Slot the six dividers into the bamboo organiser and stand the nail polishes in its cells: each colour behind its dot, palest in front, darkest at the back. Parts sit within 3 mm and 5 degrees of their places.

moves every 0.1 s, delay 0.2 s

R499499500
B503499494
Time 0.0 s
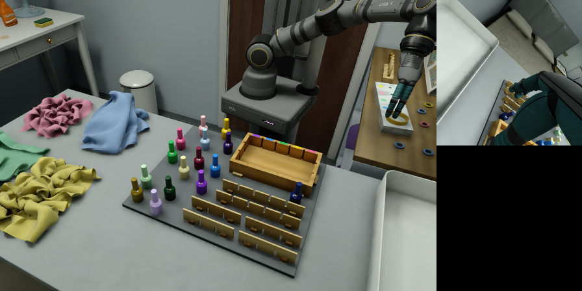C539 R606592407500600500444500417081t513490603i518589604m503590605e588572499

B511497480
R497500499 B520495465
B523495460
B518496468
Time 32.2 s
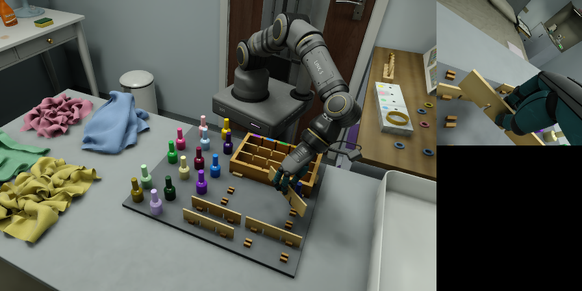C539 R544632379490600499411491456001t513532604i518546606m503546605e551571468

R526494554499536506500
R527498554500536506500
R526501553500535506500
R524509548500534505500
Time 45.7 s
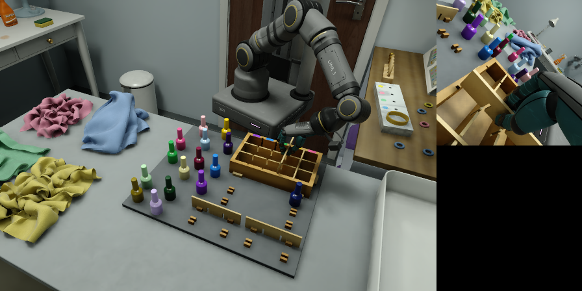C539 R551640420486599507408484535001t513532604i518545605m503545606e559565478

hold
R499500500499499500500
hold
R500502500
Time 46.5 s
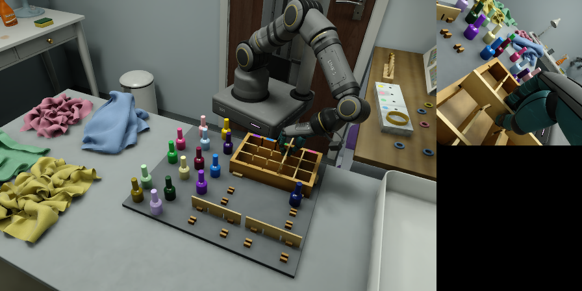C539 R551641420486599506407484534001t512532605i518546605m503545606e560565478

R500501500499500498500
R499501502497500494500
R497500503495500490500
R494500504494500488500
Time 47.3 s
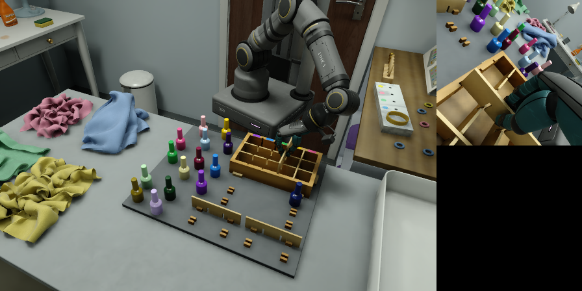C539 R550642421500600500406500535001t512532605i518546605m503545606e555560481

R502501497
R503501500
R501501503
R499501503
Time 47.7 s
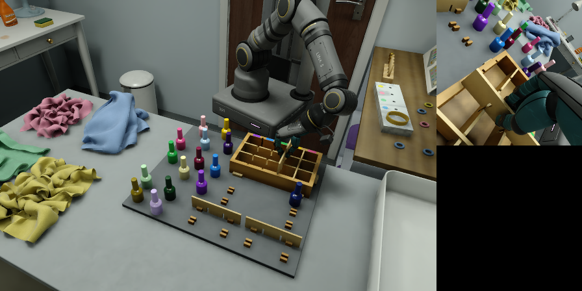C539 R550642420501600499406502535001t512532605i518546605m503545606e555560481

R498501502500500499500
R498501500
R498500500
hold
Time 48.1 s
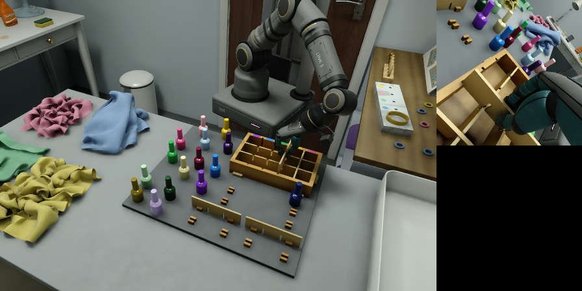C539 R550643421502600499406502535001t512532605i518546605m503545606e555560481

hold
hold
R499500500502500500500t501506498i500497499m501497498
R499501500504500499500t501509497i499495499m501496498
R499503500i499495498
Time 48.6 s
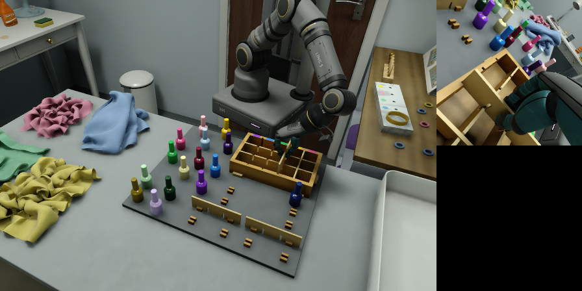C539 R550643420502600499406502535001t512532605i518546605m503545606e555560481

R499504500t501510497i499494498
R499505499m500496498
R499506498
R499507500
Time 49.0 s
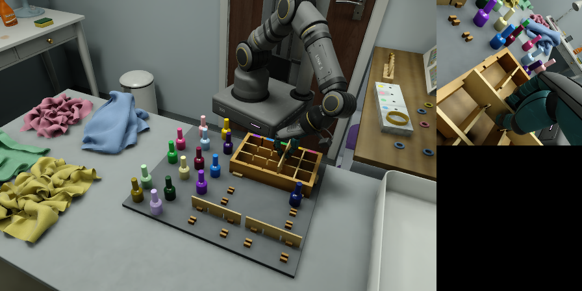C539 R550644420503600503406502535000t512532604i517545605m504544605e555561480

R500507502
R499508501
R498508499
R498508499
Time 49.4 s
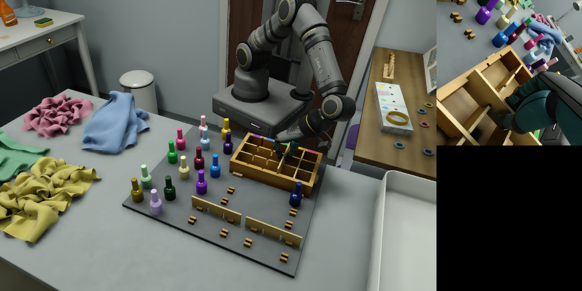C539 R550646420503600503406502535000t512533604i517545605m503544605e555562479

R499507501
R499506501
R498505499
R499504500
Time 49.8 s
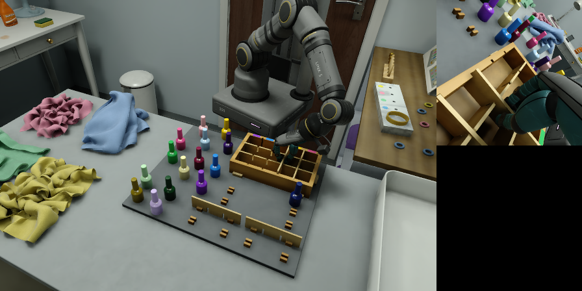C539 R550649420503600503406502535000t512532605i517545605m503544605e556563478

R500503501
R500502501
R499502500
hold
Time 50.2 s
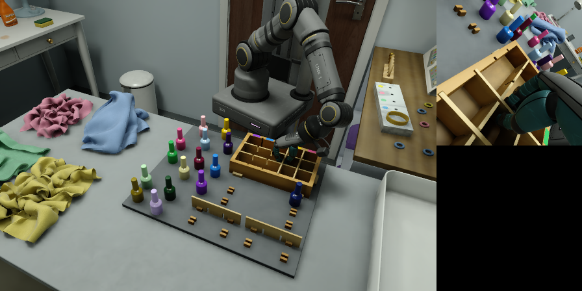C539 R550651420503600503406502535000t512532605i517545605m503544605e556563477

hold
R499500500t500507498i500496499m500497499
R499499500t500503499i500499499m500499499
Rt500499500i500501500m500501500
R499498500t500499500i500501500m500501500
R499489500t500498500i500502500m500502500
R499479500t500498500i500503500m500503500
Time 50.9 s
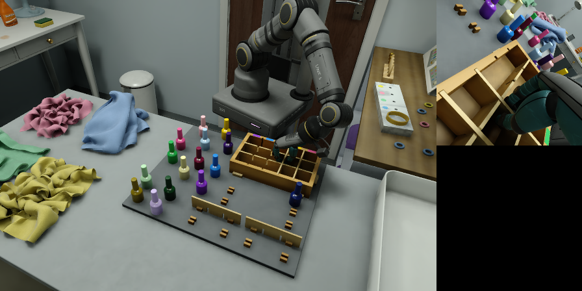C539 R550651420503600503406502535001t512532605i517546605m503545605e556564477

R498465499500498500500t500495500i500506500m500507500
R498459495500493500500t501492500i500509500m500510500
R494464482500483500500
R491477468499474500500
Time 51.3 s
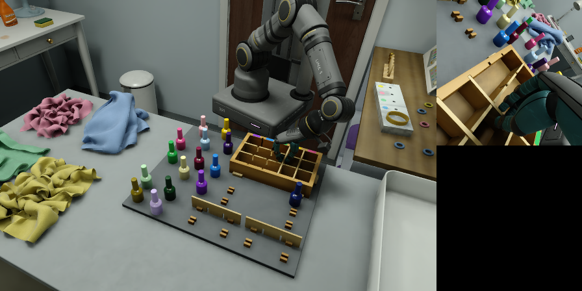C539 R550645420503600503406502534007t512529605i517549605m503549605e555561479

R487490457499468500500
R486498453499465500500
R485503452499464500500
R485506451498464500500
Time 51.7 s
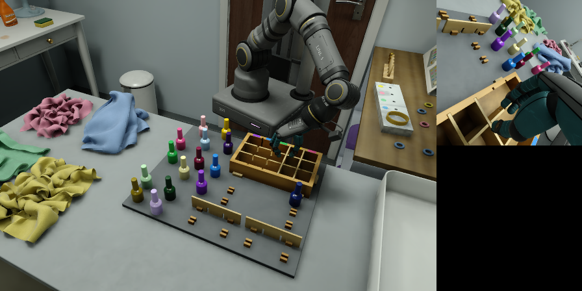C539 R548636411502600503400502509021t513522605i517556605m503557605e553559480

R486508451498464500500
R486509451498464500500
R486510452498464500500
R486511452498464499500
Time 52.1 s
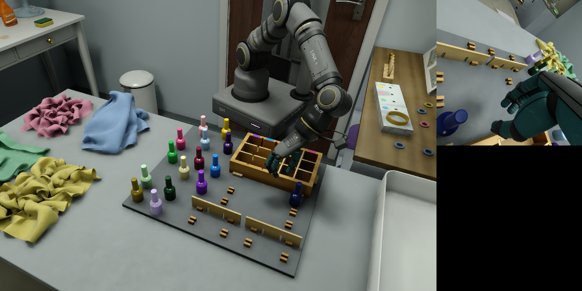C539 R543637394501600503406502467022t513522605i517556605m503557605e550562476

R486512452498464499500
R486512453498464499500
R487511456498467499500
R489510463498472499500
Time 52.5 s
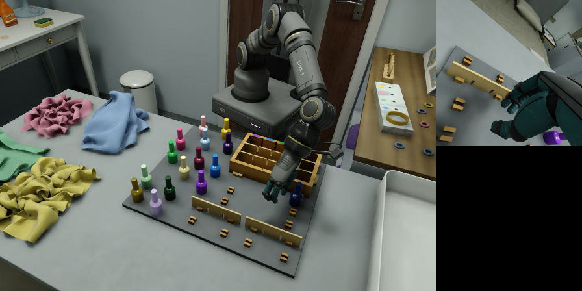C539 R539641377500600503428502430022t513522605i517556605m503557605e545567469

R492507476498482499500
R495503488
R498500497499497499500
hold
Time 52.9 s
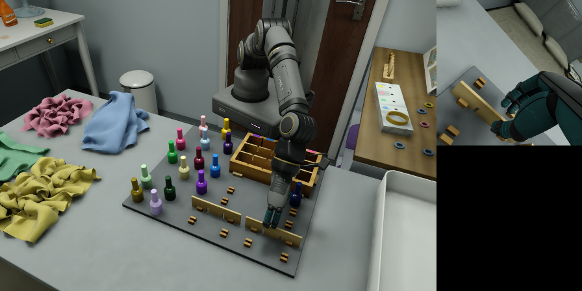C539 R536645364500600502456501410022t513522605i517556605m503557605e537574463

hold
R499511500t500504500i500497500m500497500
R499521500t500506500i500495500m500495500
R499525500t500506500i500495500m500495500
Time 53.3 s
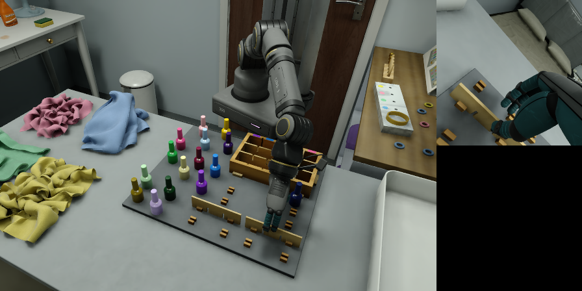C539 R535645363500600501459501409022t513522605i517556605m503557605e536574462

R500520501t500506500i500494500m500494500
R500511501t500505500i500494500m500494500
Rt500505500i500494500m500494500
R499501500t500505500i500494500m500494500
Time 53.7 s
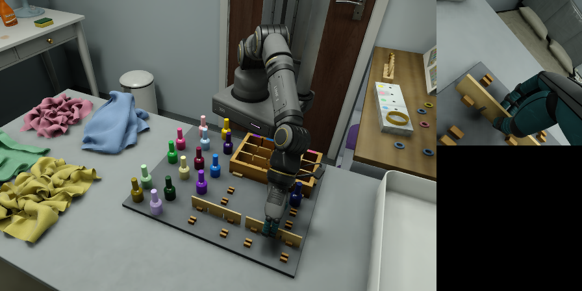C539 R535652363500600501459501409010t513528605i517551606m503551606e537577461

Rt500506500i500494500m500494500
Rt500504499i500497499m500499499
Rt500505497i500497498
Rt500505497i500499498
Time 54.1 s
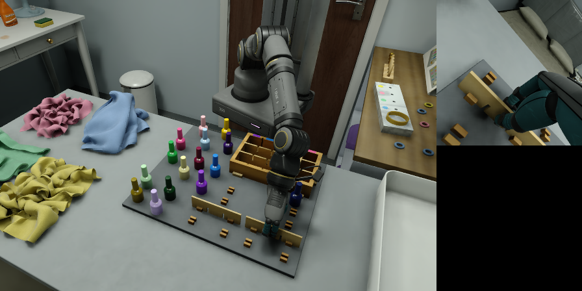C539 R535653363500600501459501409001t513532605i518546606m503545606e537577460

R499499501
R499493501
R499484501499501500500
R500473503499504501500
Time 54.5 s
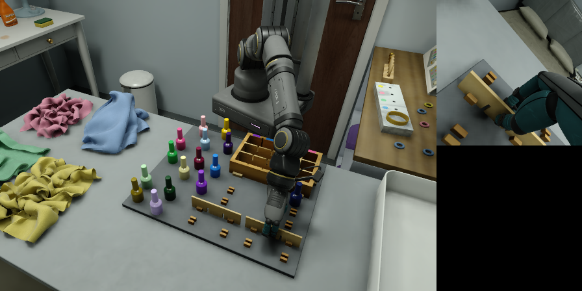C539 R535653363500600501459501409001t513532604i518545606m503546605e537577460

R501466507499508502500
R503467518500517503500i500497499m501498499
R503474530499525504500
R504483540499530504500
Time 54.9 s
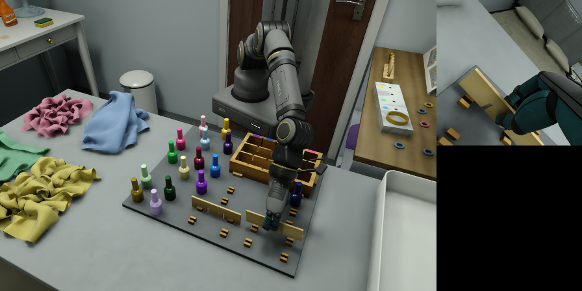C539 R535646364499600500455500411001t513533604i518546605m503546605e538574463

R504489545498532505500
R504493546498532505500
R504495546498533506500
R505496546499533505500
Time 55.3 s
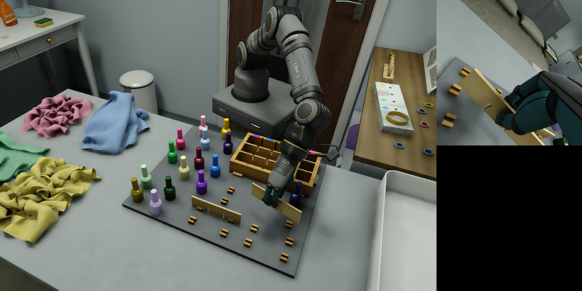C539 R537639375495600499429496429001t513533604i518546605m504546605e546566470

R505498546499533505500t501503499
R505499546499533505500
R504500546499533506500
R505501547500532506500
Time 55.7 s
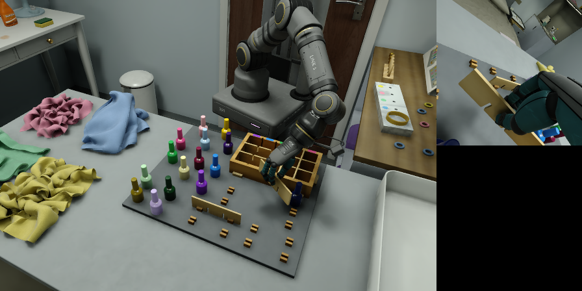C539 R538637391489599499408490462001t513533604i518546605m504546605e553563476

R505501546500532505500
R504502546499533505500
R504502545499533505500
R504502541499530505500
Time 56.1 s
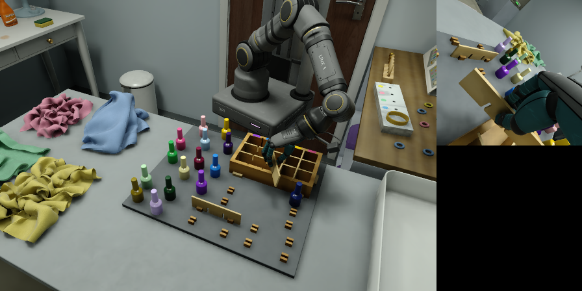C539 R540638407483599503401483499001t513532604i518546605m504546605e557563478

R503502535500525504500
R502501523500516502500
hold
hold
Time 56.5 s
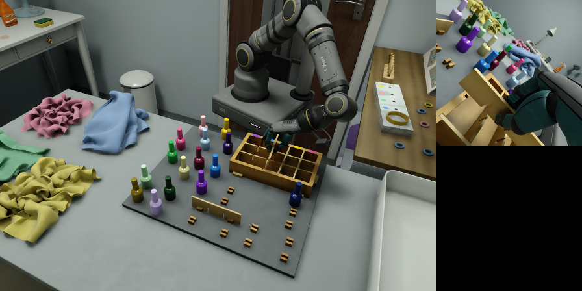C539 R541638422480598508409478534001t513532604i518546605m504546605e559563480

hold
hold
hold
R498504500503500498500
R497507500505499495500
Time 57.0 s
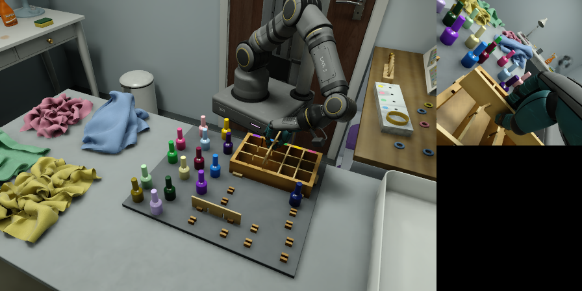C539 R541638425480597509411478540001t513532604i518546605m504546605e559563480

R497507500
hold
R499501501501500499500
hold
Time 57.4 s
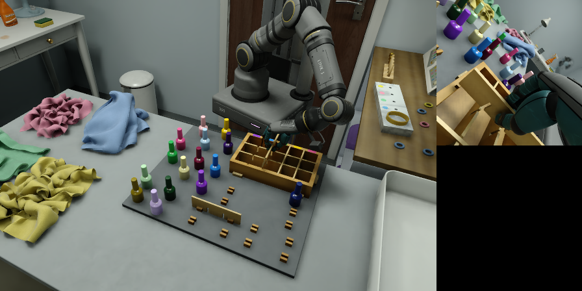C539 R541640425483598513410480539001t513532604i518546605m504546605e558563479

R499499500
R499499500
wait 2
R499500500
R499501500499500500500
R499502500
R500502500
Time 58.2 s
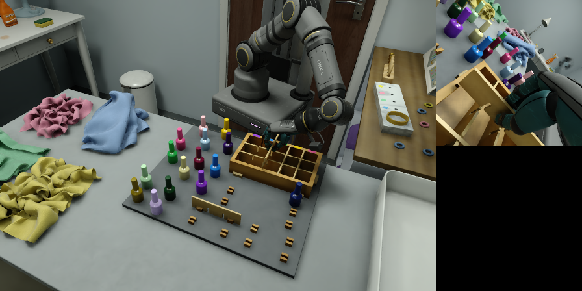C539 R541640425484598514410480539001t513532604i518546605m504546605e558563478

R500502500
R500502499
R500501499
R500501500499500498500
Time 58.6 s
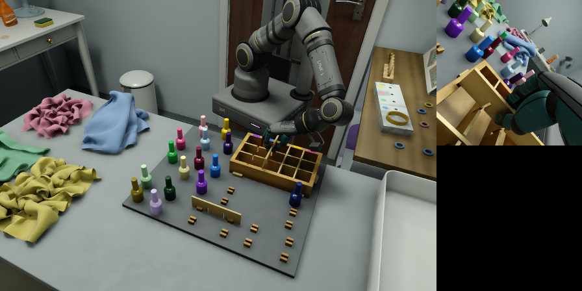C539 R541641425484598513410480539001t513532604i518546605m504546605e558564478

R499500502497500494500
R497500504495500490500
R495500504495500488500
R493500504495500489500
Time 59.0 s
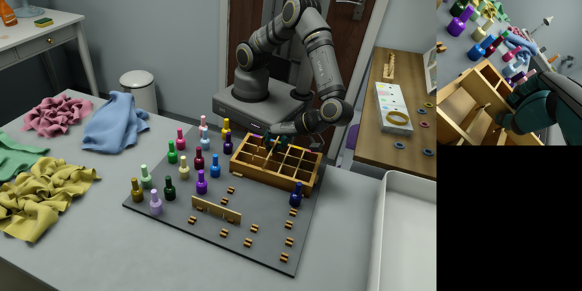C539 R541642424486598512410482539001t513532604i518546605m504546605e558563479

R494501501
R495501498
R499501496500500499500
R501501496
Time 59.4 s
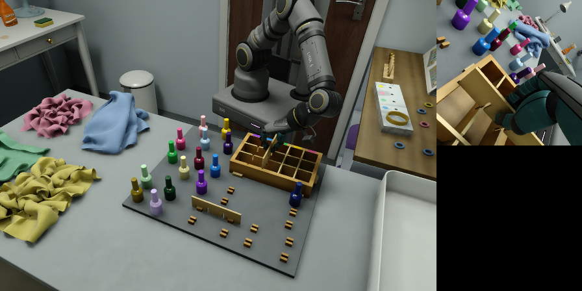C539 R540642425499600507408496540001t514532604i518546605m504546605e553558482

R502501499
R501502502
R499502503
R497501502
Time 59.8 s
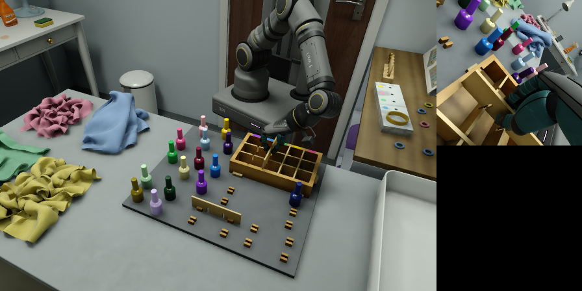C539 R541643424499600507408497540001t513532604i518546605m504546605e554559481

hold
hold
hold
R499502499t501505499i499497499m500497499
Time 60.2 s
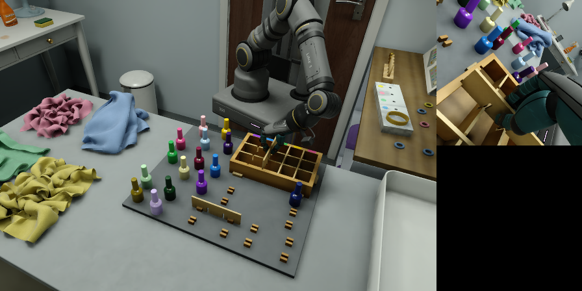C539 R540643425499600507408497539001t513532604i518546605m504546605e554559482

R498505499499500499500t502509497i499494498m500496498
R499507500
R499508502t502509497
R499508500
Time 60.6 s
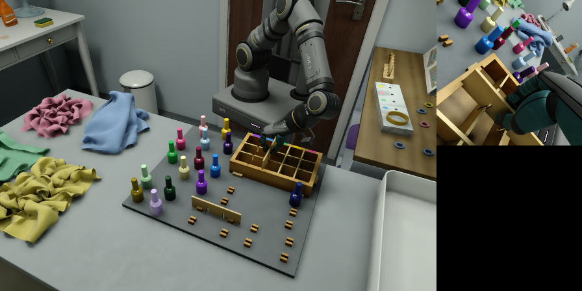C539 R540644425500600506408497539000t513532604i518545605m504545605e554559481

R498508499
R499507500
R500507502
R499507500
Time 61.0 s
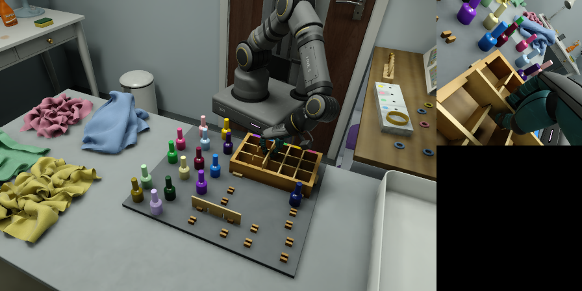C539 R540647425500600506408498539000t513533604i517545605m504545605e554560480

R498507499
R499506500
R500506502
R499505501
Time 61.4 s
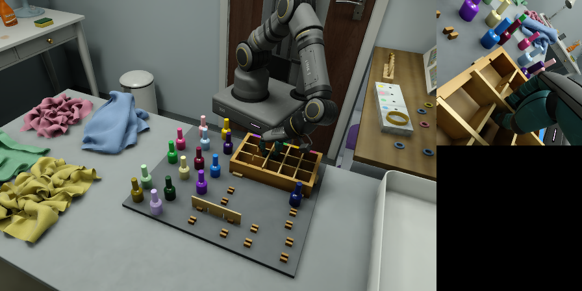C539 R540650425500600506408498539000t514533604i518545605m504545605e555561479

R498504499
hold
R499501500
hold
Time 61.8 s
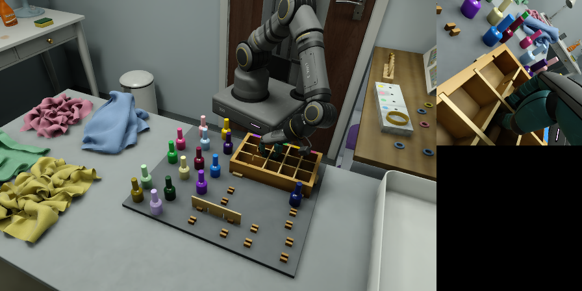C539 R540652425500600506408498539000t514533604i518545605m504545605e555562479

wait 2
Rt501505499i500498499m500498499
R499499500t499500500i500499500m500499500
Rt500499500i500501500m500501500
R499498500t500498500i500502500m500502500
R499491500t500498500i500503500m500503500
R499482500500499500500t500497500i500503500m500503500
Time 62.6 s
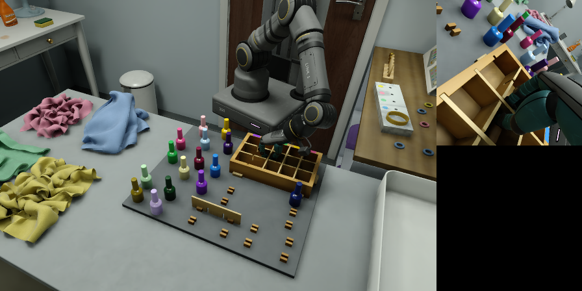C539 R540652425500600506408498539002t513531605i518546605m504546605e555562479

R499470500500497500500t500492500i500509500m500509500
R497463498500494500500
R489467489500486500500
R481476479500477499500
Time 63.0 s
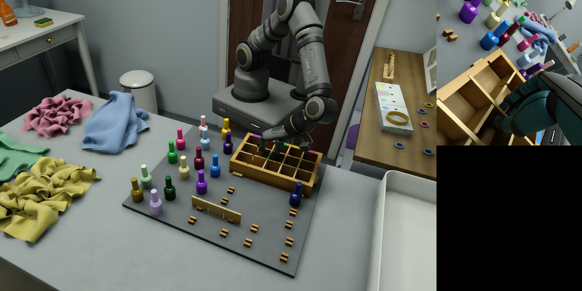C539 R540647425500600506408498538009t513528605i518550605m504550605e554560481

R473488471499471499500
R470495467499468499500i500501500
R469500466499468499500
R469503466499467499500
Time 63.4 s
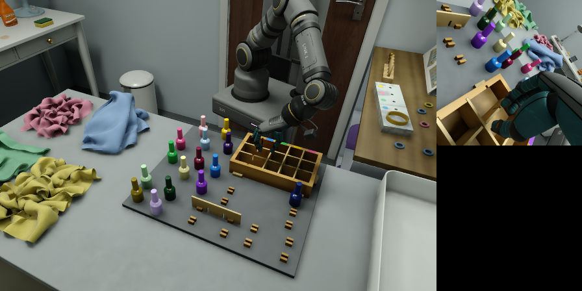C539 R535637419500600506401499516021t513523604i518556605m504556605e550556484

R469505466498467499500
R469506466498467499500
R469506466498468499500
R469507466498468499500
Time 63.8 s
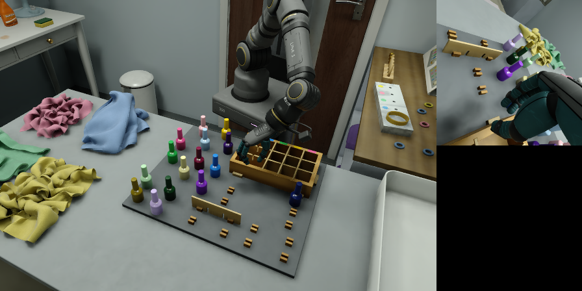C539 R525638407499600505403500478021t513522605i518557605m504556605e546555483

R469508466498467498500
R469509466498467498500
R470510466498467498500
R470510467498468499500
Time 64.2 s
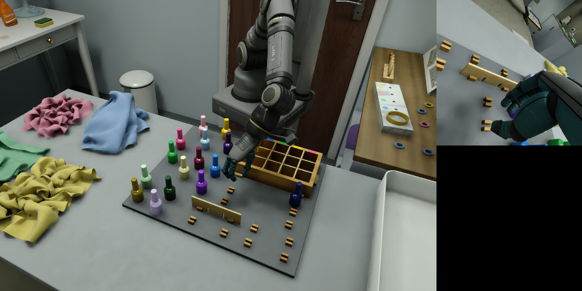C539 R515640394499600503418501442021t513522605i518557605m504556605e540556480

R472509470498471499500
R476507475498475499500
R484505484498484499500
hold
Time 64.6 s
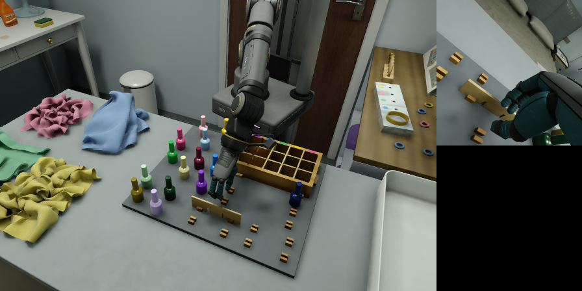C539 R505644383499600502446501416021t513522605i518557605m504556605e529560474

R498500498499498499500
hold
hold
R499510500t499503500i500498500m500498500
